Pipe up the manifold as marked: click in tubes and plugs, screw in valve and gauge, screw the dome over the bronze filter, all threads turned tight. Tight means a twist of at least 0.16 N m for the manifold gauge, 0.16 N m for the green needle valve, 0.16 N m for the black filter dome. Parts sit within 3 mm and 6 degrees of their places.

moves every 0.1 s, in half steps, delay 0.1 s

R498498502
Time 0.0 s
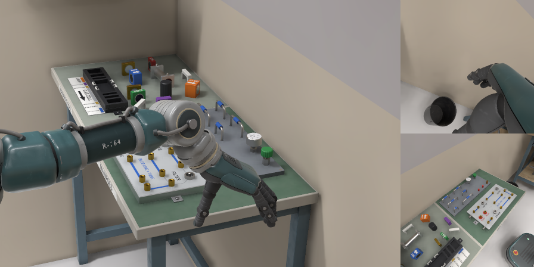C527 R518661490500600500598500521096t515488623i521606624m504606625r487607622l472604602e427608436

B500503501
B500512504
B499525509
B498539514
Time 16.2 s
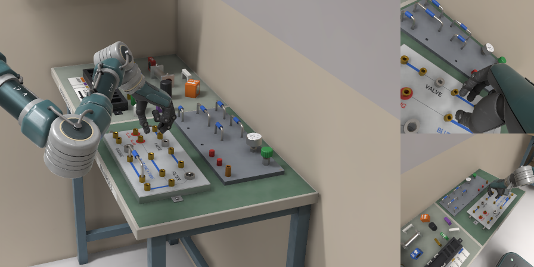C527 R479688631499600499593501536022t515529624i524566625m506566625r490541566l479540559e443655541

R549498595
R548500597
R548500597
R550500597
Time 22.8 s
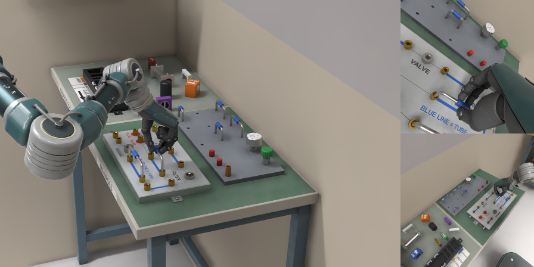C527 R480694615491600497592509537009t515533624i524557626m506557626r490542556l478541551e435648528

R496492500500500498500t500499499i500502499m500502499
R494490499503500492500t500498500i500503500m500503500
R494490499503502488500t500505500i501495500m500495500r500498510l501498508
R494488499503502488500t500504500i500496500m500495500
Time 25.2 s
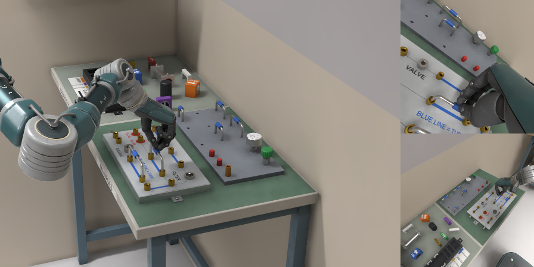C527 R480692615501600500593499536000t515541623i523550625m506549625r490541563l479540557e433648526

R515470538t500502500i500501500m500501500r500500501
R532472568t500494501i501508501m500509501r500500502l500500501
R543486588t500488501i501515501m500515501r500500502l500500502
R548494601t500488500i500513500m500514500r500500502
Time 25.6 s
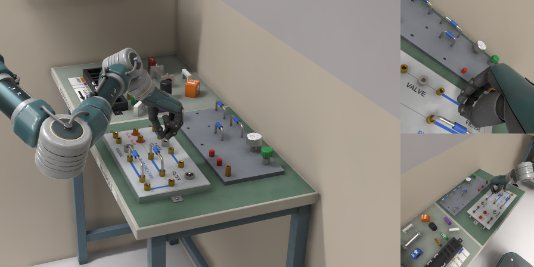C527 R485688624501600500593499536002t515538624i524555625m506555625r490541564l479539558e439651533

R548496601500500500500t500492500
R546498600e544512602
R546498599i500501500e538504601
R548498599e533498603
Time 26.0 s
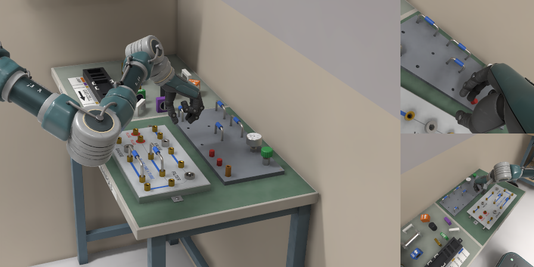C527 R496688646500600500593500536023t515528624i524565625m506566625r490541566l479539559e449657555

R548500601500500500500
R548500601
R548498601
R548498599
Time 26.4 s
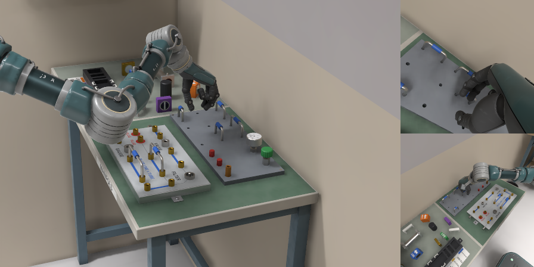C527 R507688666499600500593501536023t515528624i524565625m506566625r490541566l479540559e455656577

R548500599
R550504599
R549508595
R537520575
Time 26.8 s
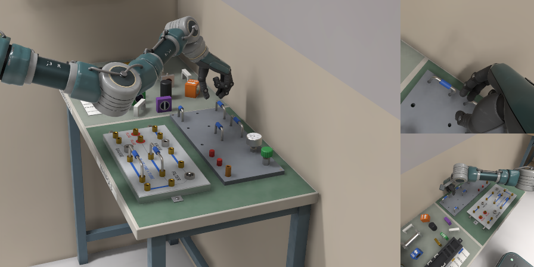C527 R518688687499600499593501536023t515528624i524565625m506566625r490541566l479540559e456651602

R524530549
R511524522
R503508506
R498500500
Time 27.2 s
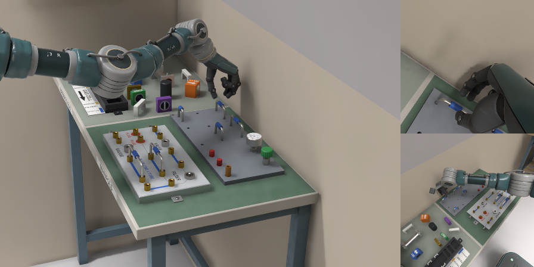C527 R522693697500600500593501536023t515528624i524565625m506566625r490541566l479540559e452647618

hold
hold
hold
R496516501t500502500
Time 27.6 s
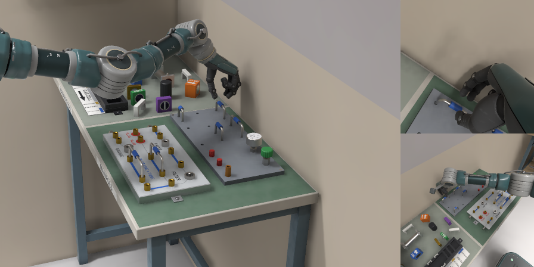C527 R522693696500600500593500536023t515528624i524565625m506566625r490541566l479540559e452647618

R496532501t500507499i500497500m500498500r500500499l500500499
R496536500t500505500i500495500m500496500r500499500l500500501
R496524500t500504500i500495500
R496512500t500502500i500495500m500496500r500500501
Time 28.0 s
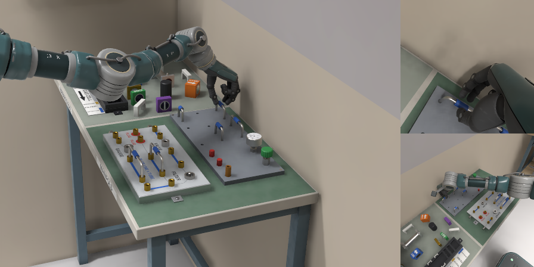C527 R522699696500600500593500536015t515533624i524562625m506563625r490540566l478539559e451649619

Rt500503500i500495500m500496500
Rt500503500i500495500m500496500
Rt500499500i500500499m500496500
Ri500500499m500496500
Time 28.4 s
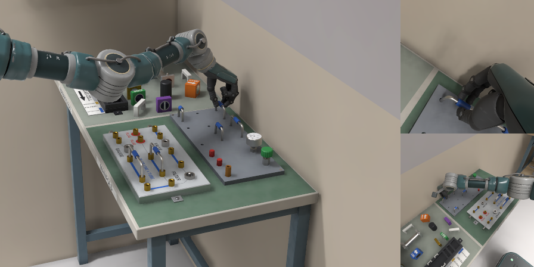C527 R522700696500600500593500536010t515534625i524558626m506559625r490540566l478540560e451650619

Rt500504499i499497499m501500500
R496494500t501511497i499494499m500499499r500500498l501500498
R496470500t501516495i499492498m500496497r500500497
R497442496t501517495i498491497m499493497r500500497l501500497e515472492
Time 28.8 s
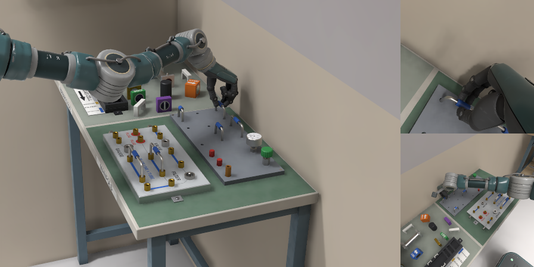C527 R522699696500600500593500536008t515535624i524557626m506558625r490540565l479540559e451650619

R490418483500496500500t501515495r500500497
R484412466500492502500t502515495r500500497l500500498
R478428447500480502500r500500497l500500498
R474452434500468500500i499491497r500500497l500500498
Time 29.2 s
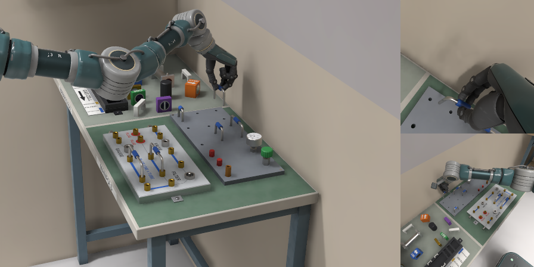C527 R520683692500600500592500540007t515535624i523557625m506558625r490540561l479540556e455645612

R469476424500462500500
R466488419500462502500r500501497l500501498
R466496417500462502500
R466500417500462502500
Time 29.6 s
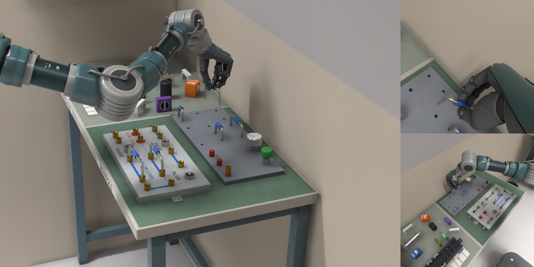C527 R514678676500600500578500562007t515535624i524556626m506558625r490541558l479540553e458649591

R466502417500460502500r500501498l500501498
R466500419500460500500
R466500419500462500500
R466500417500462502500r499502499e480496417
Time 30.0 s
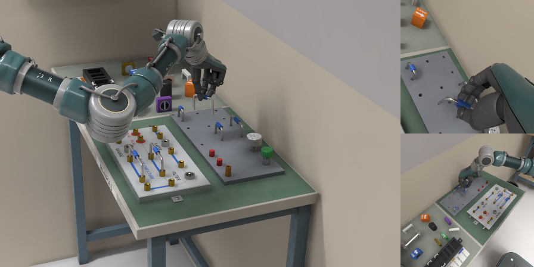C527 R508678658501600500558500582007t515535624i524556626m506558625r490542556l478542551e456652571

R468498417500462502500
R468498417500462502500
R468500419500462502500
R468500419500462502500
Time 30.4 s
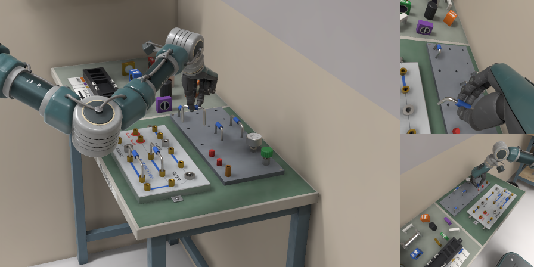C527 R501678641500600500534500594007t515535624i524556626m506558625r490543556l478542551e451651554

R466500417500462500500
R466498417500462500500
R468498419500462502500
R468500419500462502500
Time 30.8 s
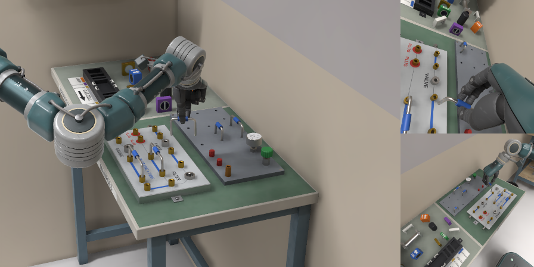C527 R495678623500600500507500600007t515535624i524556626m506558625r490543556l478542551e445649541

R468500417500462502500
R466500417500462502500
R468502419500462500500t503515495i498490496
R468508421500464500500
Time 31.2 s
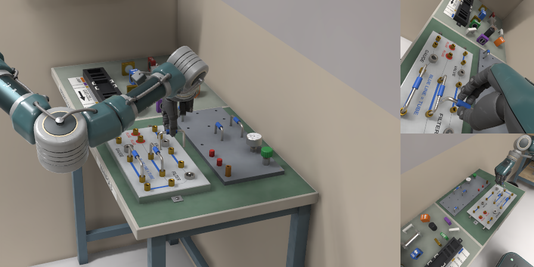C527 R488678606500600500479499598007t515535624i524556626m506558625r490543556l478542551e438646531

R469528424498474502500
R474546434498488502500
R483550460500496500500
R490542483
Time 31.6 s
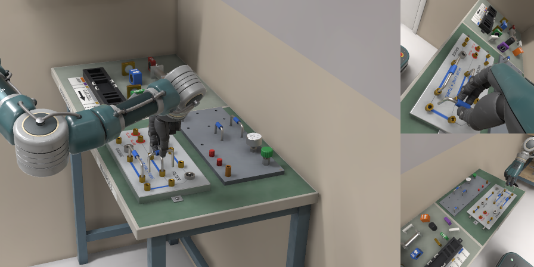C527 R483685591499600500465500594007t515535624i525556625m506558625r490543556l478542551e431644522

R496526498
R498510502498500500500
hold
hold
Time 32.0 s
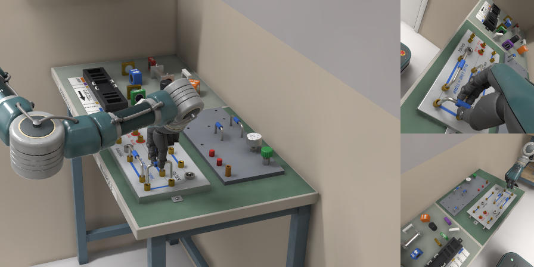C527 R482690590500600500464500593007t515535624i525556625m506558625r490543556l478542551e429644521

hold
R498500502500506502500
R500502504500512504500
R500506504500510502500
R500508502
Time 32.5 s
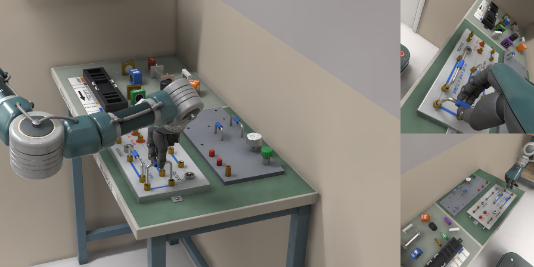C527 R482690590498600500468500595007t515535624i525556625m506558625r490543556l478542551e429644521

R498508502
R496508501
R496508501
R498508500e502498500
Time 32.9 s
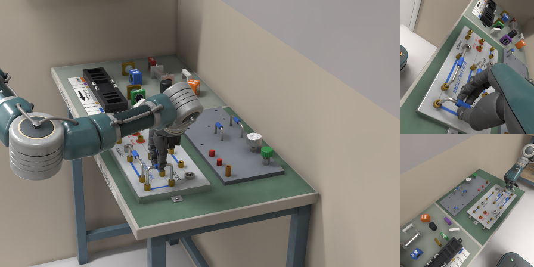C527 R483692590498600500470500595007t515535624i525556625m506558625r490543556l478542551e429645521

R498508502e502496500
R498506502
Rt504515495i497490496
hold
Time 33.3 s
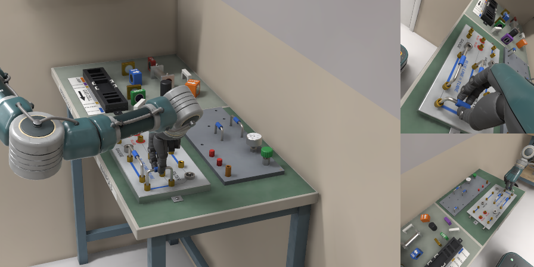C527 R483694590498600500470500595007t515535624i525556625m506558625r490543556l478542551e429644521

R498500502
hold
hold
hold
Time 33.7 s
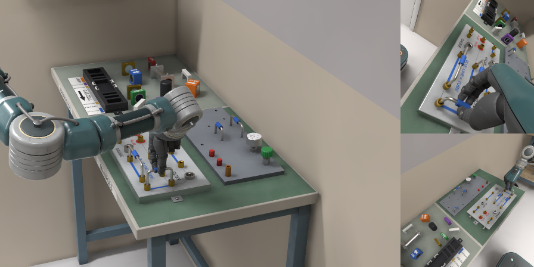C527 R483694590498600500469500595007t516535624i524556625m506557625r490543556l478542551e429644521

Rt502507498i499495498m500497498
R496496500t501500500i500499500m500499500
Rt500499500i500501500m500501500
R498494502t500499500i500502500m500502500
R498492502500498500500t500499500i500502500m500503500
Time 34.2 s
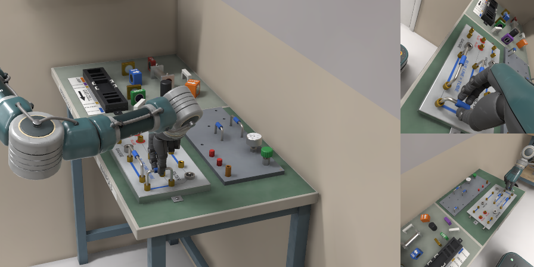C527 R482694590498600500470500595010t515533625i524557626m506558625r490543556l478542551e429644521

R498490500498496498500t500498500i500503500m500503500
R498490500499494496500t500506500i500494500m500495500r501497511l501497508
R498490500500492496500i500494500m500495500
R498490500500494498500t500506500i500493500m500495500
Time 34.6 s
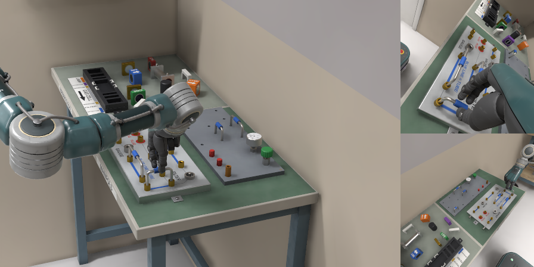C527 R483692590500600499466501594008t515535625i524556626m506558625r490541562l479539556e429644521

Rt500506500i500495500m500495500l500500502
Rt500505500m500495500
R496500501t500511497i498494498m500495498r499500499
R496502501t503528487i496487494m499488493r499500497l500501498
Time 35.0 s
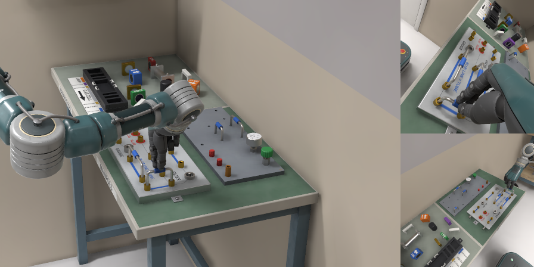C527 R483692590500600499465501594000t515541625i524550626m506552625r491540566l479539559e429644521

R498506502t502520491i497491496m499492495r500500497l501500497
R498510502t502511496i498496498m500496498r500500497l501501497
R498512502t502512495i498493497m500495498r500500497l501501498
R496518500t502506498i499494498m500498500r500500497l500501498
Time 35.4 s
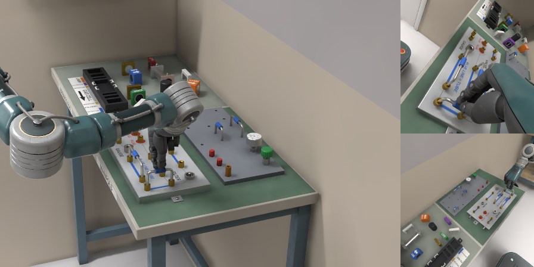C527 R483692590501600500465501594000t514544624i524549625m506550624r490540563l479540556e429644521

R496522500t501505498i498495498m500498500r500501499l500500499
R498526498l500500501
R498530498r500500501
R498534498r500500502
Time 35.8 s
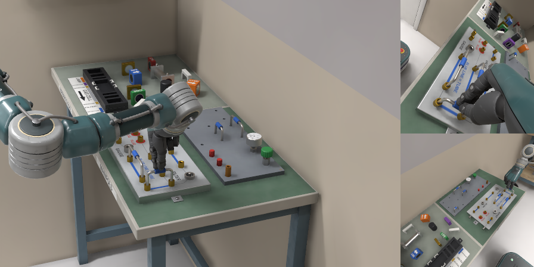C527 R482693591501600500465500594000t514542624i523547625m506550623r490541561l479540556e429644521

R500500498
Rl500499501
R500502500
R496504501500500500500t502508498i500500499
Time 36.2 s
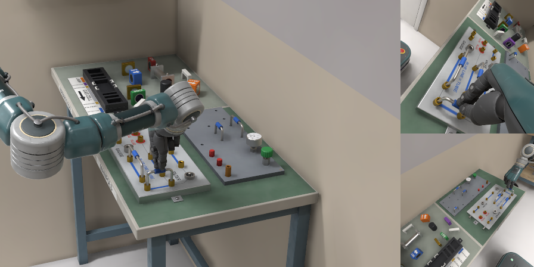C527 R483692590500600500464500593000t514542624i523547624m506550624r490541563l478539557e429644521

Rt502510497
hold
R501494506t502507498i500501500m501500500
R511478522t502499499i501508501m500506501r500500501l501500501
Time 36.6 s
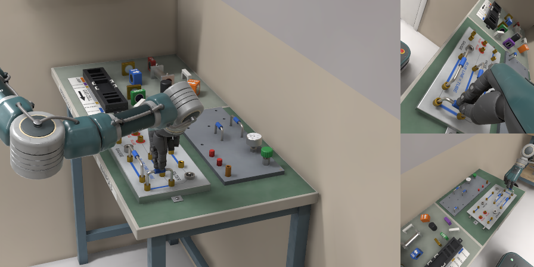C527 R483692590501600500464500593000t514542624i523547624m506550624r490541563l478539557e429644521

R523470541500504500500t501489500i501516501m500513501r500500502l501500502
R533478559500512500500t501486501i501517501m500514501r500500502
R534490563500522500500i501516500r500500502l500500502
R535496561500532500500t500494500i500506499l500500501
